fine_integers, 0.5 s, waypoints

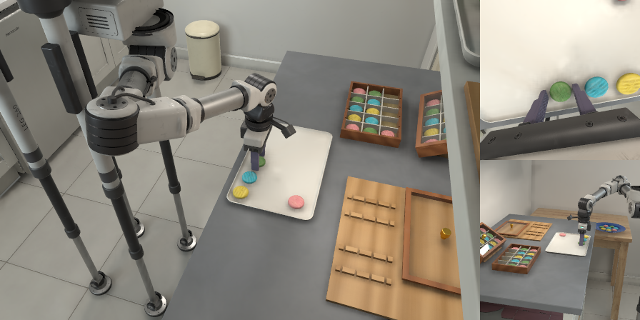R 534 -38 19, 1 0 -100, 0 -100 0, 48. Base. Camera 738 -783 758, -24 68 -69, 95 31 -2
53421,-3795,1907,-31391,-13,-82,4771,0,0,0

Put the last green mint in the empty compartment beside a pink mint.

53779,-3574,3682,-31392,-5,-98,3767,5,1,0
